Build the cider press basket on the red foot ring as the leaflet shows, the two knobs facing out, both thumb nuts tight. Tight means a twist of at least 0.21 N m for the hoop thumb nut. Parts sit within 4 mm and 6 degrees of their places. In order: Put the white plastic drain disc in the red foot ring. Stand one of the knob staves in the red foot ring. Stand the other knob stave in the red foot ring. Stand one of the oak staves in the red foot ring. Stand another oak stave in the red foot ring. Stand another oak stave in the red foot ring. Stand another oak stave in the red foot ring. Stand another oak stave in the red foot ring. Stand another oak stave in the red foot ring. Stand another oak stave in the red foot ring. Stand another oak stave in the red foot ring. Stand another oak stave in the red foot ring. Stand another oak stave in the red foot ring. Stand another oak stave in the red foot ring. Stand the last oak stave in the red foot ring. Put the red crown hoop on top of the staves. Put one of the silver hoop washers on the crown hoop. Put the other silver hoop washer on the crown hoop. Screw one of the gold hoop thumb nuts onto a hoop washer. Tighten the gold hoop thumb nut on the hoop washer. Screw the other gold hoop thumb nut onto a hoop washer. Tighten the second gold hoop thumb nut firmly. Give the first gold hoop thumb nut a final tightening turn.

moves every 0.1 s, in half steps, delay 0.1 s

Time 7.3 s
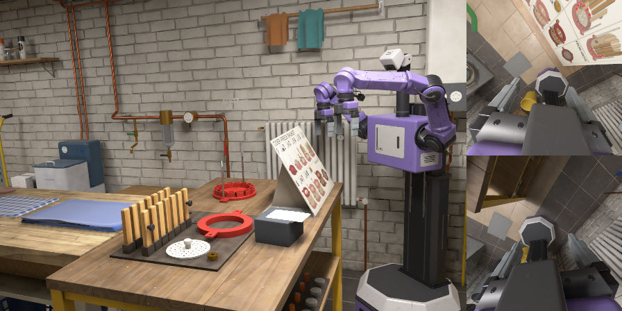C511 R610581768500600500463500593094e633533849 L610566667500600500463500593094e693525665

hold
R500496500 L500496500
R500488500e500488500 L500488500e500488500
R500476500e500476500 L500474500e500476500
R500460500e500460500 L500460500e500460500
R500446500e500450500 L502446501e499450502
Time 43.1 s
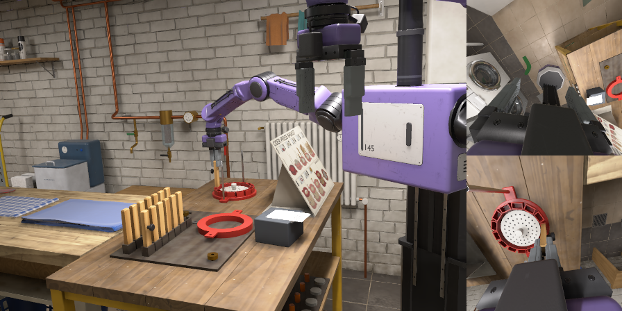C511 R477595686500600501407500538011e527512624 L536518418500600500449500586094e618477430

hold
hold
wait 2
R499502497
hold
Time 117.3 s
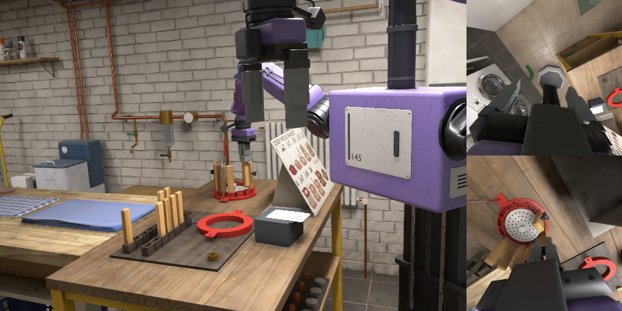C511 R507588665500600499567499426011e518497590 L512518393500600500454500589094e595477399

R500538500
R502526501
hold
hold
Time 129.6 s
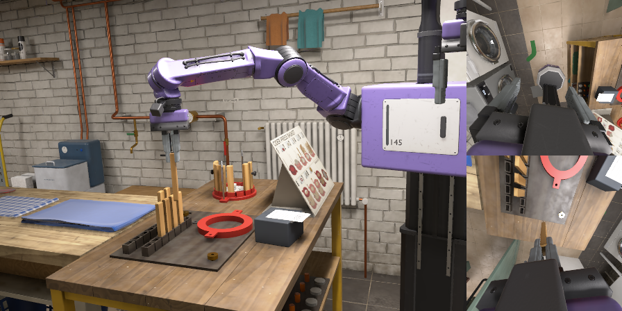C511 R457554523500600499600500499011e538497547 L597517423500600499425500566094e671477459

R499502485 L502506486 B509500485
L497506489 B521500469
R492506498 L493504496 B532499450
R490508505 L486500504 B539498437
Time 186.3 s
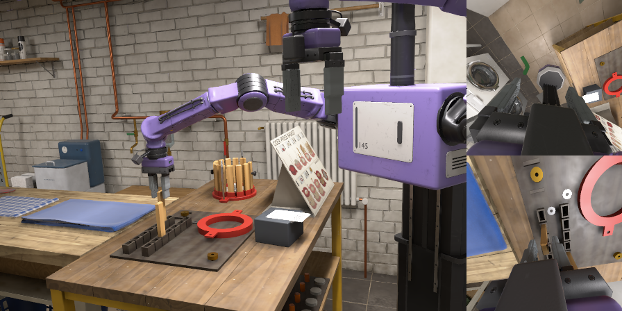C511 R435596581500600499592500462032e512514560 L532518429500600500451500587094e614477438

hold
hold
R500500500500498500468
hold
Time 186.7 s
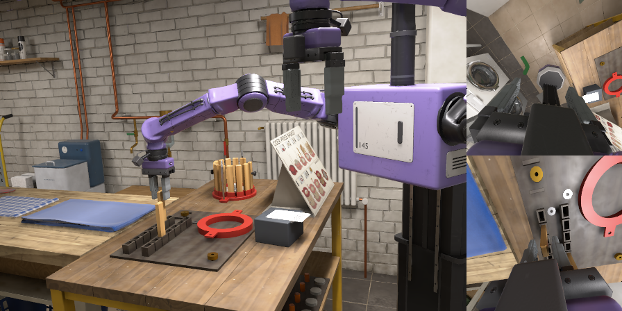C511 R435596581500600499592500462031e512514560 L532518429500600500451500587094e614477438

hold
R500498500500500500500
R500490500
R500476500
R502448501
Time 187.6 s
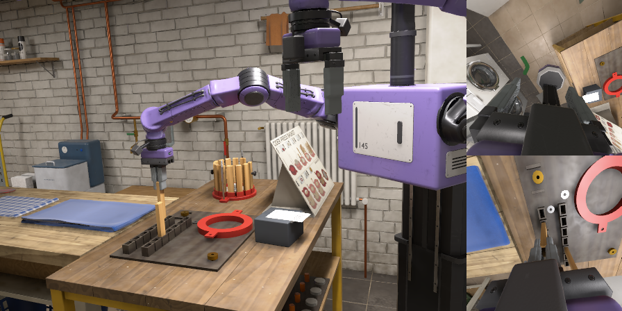C511 R436586581500600499593500463011e514509560 L532518429500600500451500587094e614477438

R556420602501476498500
R559428611501474498500
R562432614501474498500e524442529
R565432613500474500500e524446531
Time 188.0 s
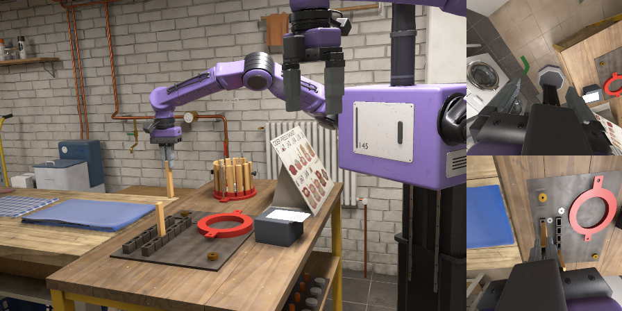C511 R443572594500600500596500473011e519498563 L532518429500600500451500587094e614477438

R567432612500474500500
R567432612500474500500
R569434612501472498500
R570442615501472498500
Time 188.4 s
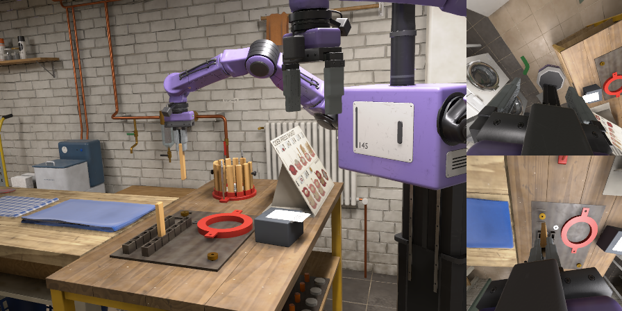C511 R453561612499600499599501487011e523489568 L532518428500600500451500587094e614477438

R574452616501472498500e521466545
R578464617500474500500
R580474618500474500500
R584484617500474500500
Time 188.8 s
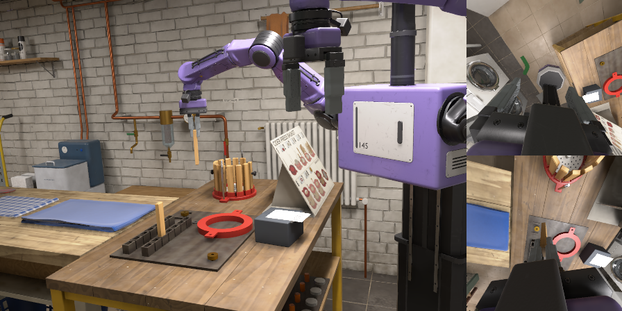C511 R464553630500600499600500502011e526483576 L532518429500600500451500587094e614477438

R586490618503474499500
R589494617503474499500e515484557
R589498617503474499500e515488559
R589504615500472500500e515492564
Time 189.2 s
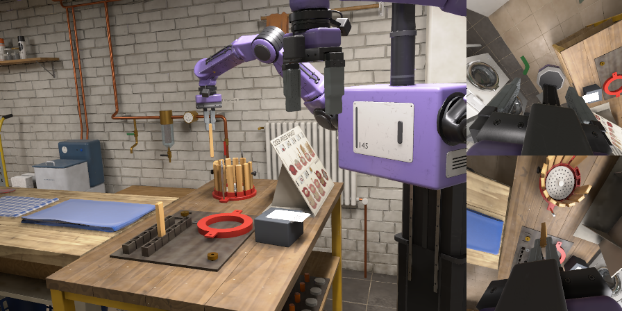C511 R477551649500600499599500517011e530479585 L532518429500600500451500587094e614477438

R590514611500472500500e514496568
R593524610500472500500
R594530608502474501500
R592534605502474501500
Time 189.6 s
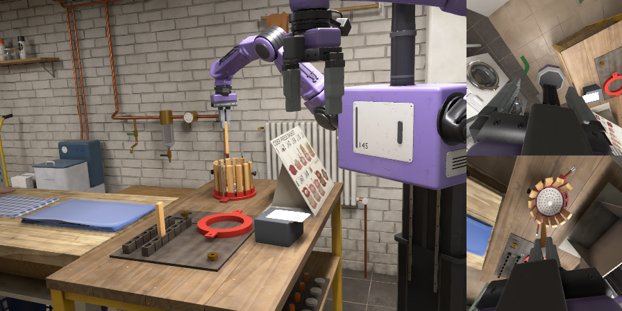C511 R492552666500600499595501531011e532478596 L532518429500600500451500587094e614477438

R592538601503474499500
R581536589501478498500e509518564
R562532568501482498500e495522547
R540522544e490522526
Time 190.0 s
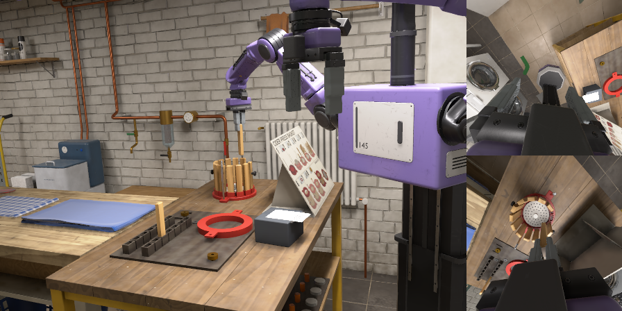C511 R506558682500600499590501544011e535479608 L532518429500600500451500587094e614477438

R520512523502494501500e491514510
hold
hold
hold
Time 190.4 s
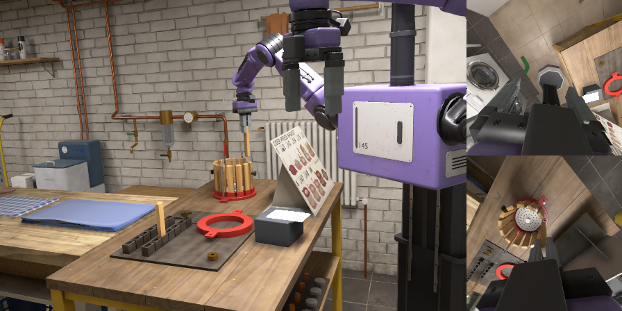C511 R511561688500600499587500549011e534482611 L532518429500600500451500587094e614477438

hold
hold
R502510501
R502526501
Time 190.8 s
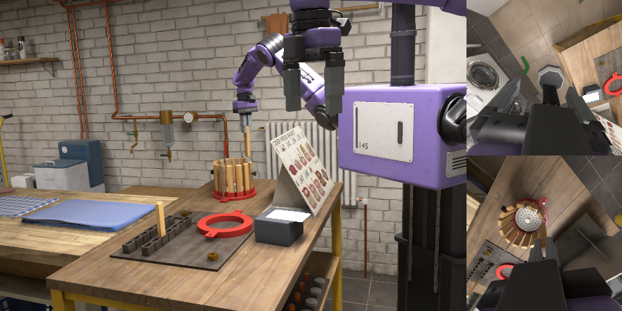C511 R511561688500600500587500549011e534482611 L532518429500600500451500587094e614477438

R502556501
R500582500
R500608500
R500620500
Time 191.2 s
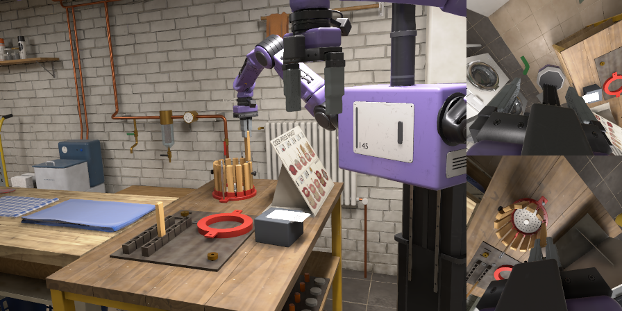C511 R511567688500600500587500549011e533484613 L532518428500600500451500587094e614477438

R500614500500500500500e476542528
R501600498e479540527
R503578499e483534522
R501562498
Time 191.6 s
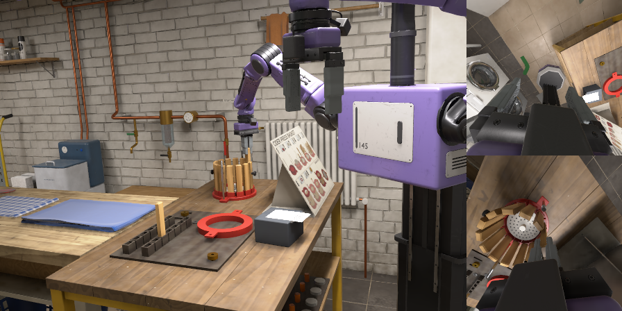C511 R511585688500600499587500549011e529490617 L532518429500600500451500587094e614477438

R501548498
R500536500
R500524500
hold
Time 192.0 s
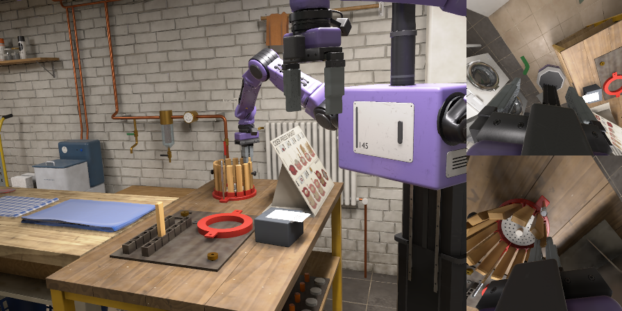C511 R511594688500600499587500549011e528494620 L532518428500600500451500587094e614477438

hold
hold
R500502500500500500521
hold
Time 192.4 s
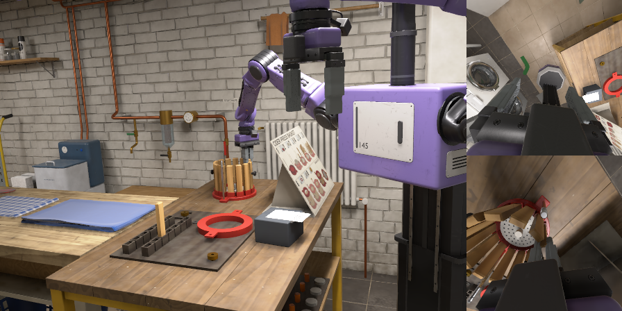C511 R511595688500600499587500549011e527494620 L532518428500600500451500587094e614477438

R499502502
hold
R502496501
R503484499
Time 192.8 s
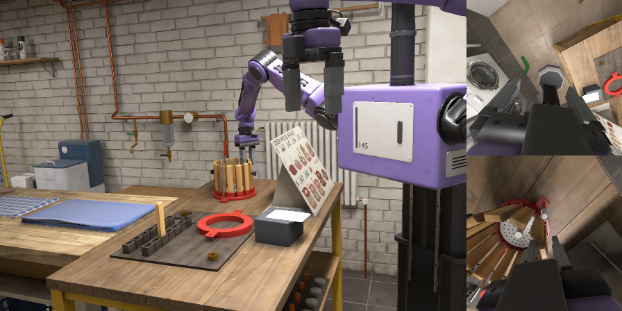C511 R511596688500600499587500549032e527494620 L532518429500600500451500587094e614477438

R500464500
R498430499
R493402496
R476400471500506500500
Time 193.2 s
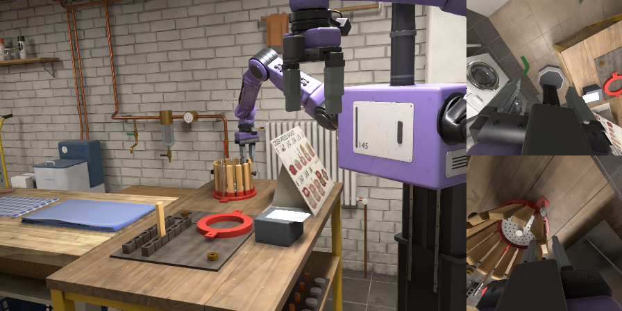C511 R511591688500600499587500549032e528492619 L532518429500600500451500587094e614477438

R453414443500512500500
R430440417500518500500e486472420
R414462401500520500500e477484415
R406478392500522500500
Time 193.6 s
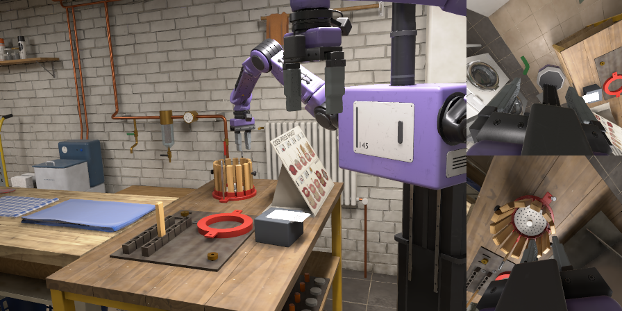C511 R506577682500600500590500544032e529486610 L532518429500600500451500587094e614477438

R406486388498524499500
R408490387498524499500
R411494383498524499500
R414498380500524500500e486506420
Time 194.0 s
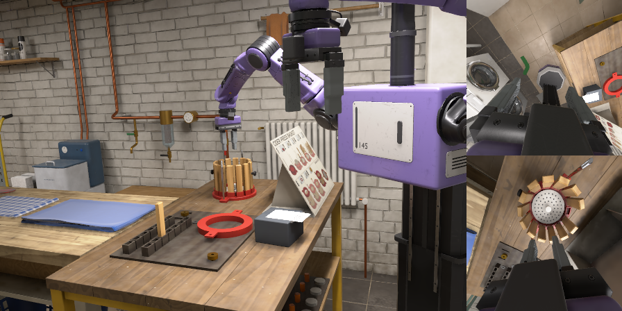C511 R491574665500600500594500533032e525484597 L532518429500600500451500587094e614477438

R418500377500524500500e486510420
R420504376500522500500e490512421
R423506374497522501500e492514426
R425508373497522501500
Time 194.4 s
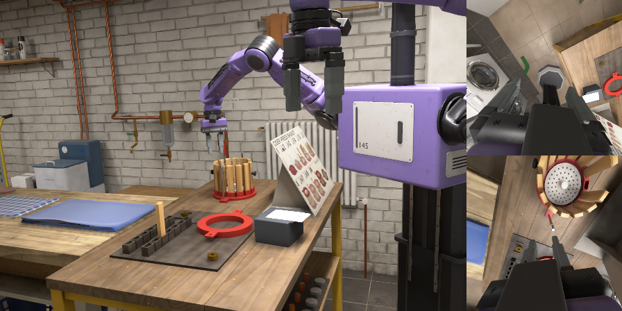C511 R477574646500600500598500520032e523486584 L532518429500600500451500587094e614477438

R430508371497524501500
R433508367500524500500
R438510367500524500500
R440510365500524500500
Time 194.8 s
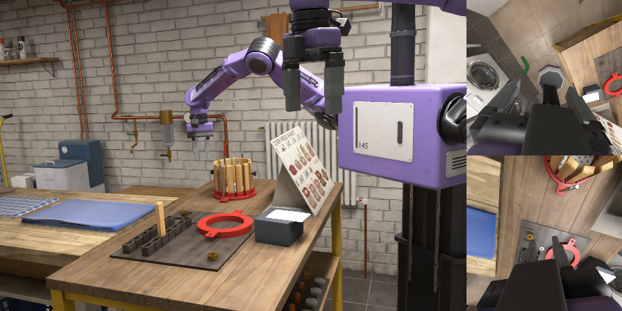C511 R466575626500600500600500508032e522488573 L532518429500600500451500587094e614477438

R443512364500524500500e501524437
R445510365500524500500e502528440
R447510363498524499500e501530444
R450510362497524501500e504530449
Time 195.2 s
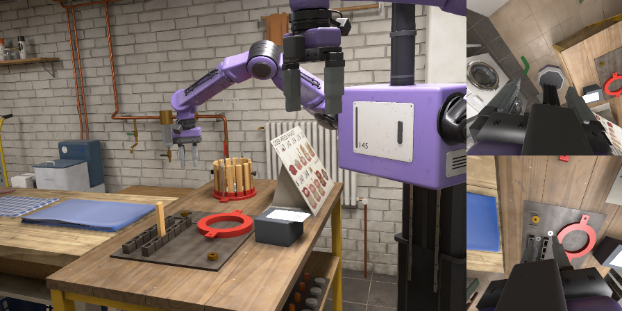C511 R457577605500600500600500494032e523492563 L532518429500600500451500587094e614477438

R452510361497522501500
R457510360499522502500
R459510359500524500500
R464510358500524500500
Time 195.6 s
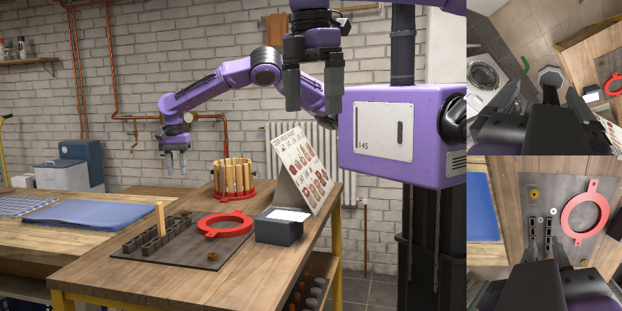C511 R449578584500600500598500482032e523496555 L532518429500600500451500587094e614477438

R465510359500524500500
R467512361499522502500
R471516369497522501500e490548472
R477524400497516501500e490544480
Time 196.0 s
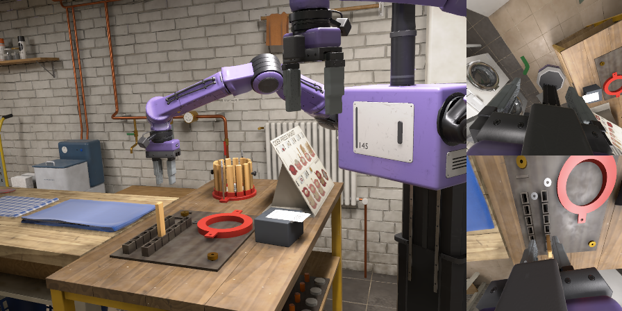C511 R443580561500600500595500469032e523502550 L532518429500600500451500587094e614477438

R487532435498510499500
R493528468
hold
hold
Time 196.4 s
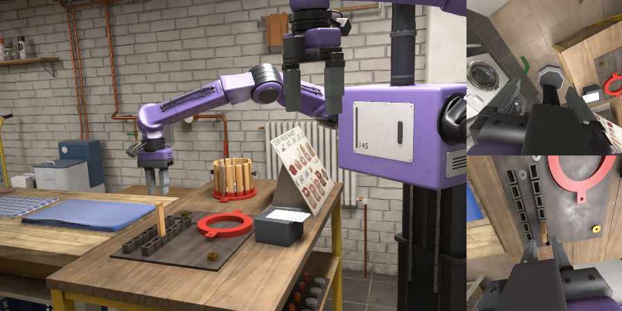C511 R440584548501600500593499463032e521508547 L532518428500600500451500587094e614477438

hold
hold
hold
R499510502
R499522502499502502500
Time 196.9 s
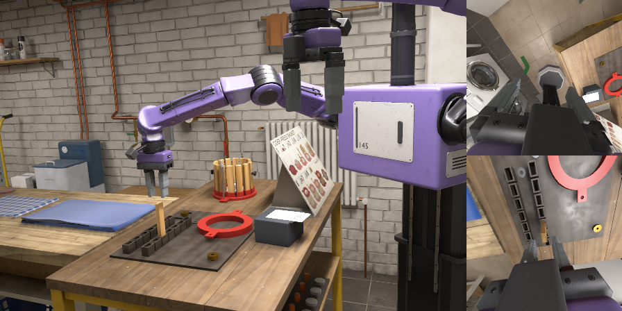C511 R440585548500600499593499462032e521509547 L532518428500600500451500587094e614477438

R499542502
R500556500
R500556500
R500546500
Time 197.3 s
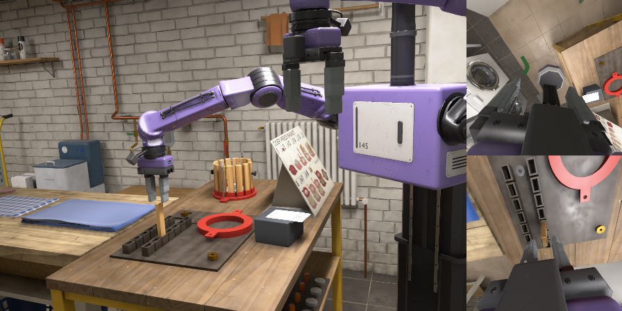C511 R440590548500600499592500462032e520511547 L532518429500600500451500587094e614477438

R500528500
R500514500
hold
hold
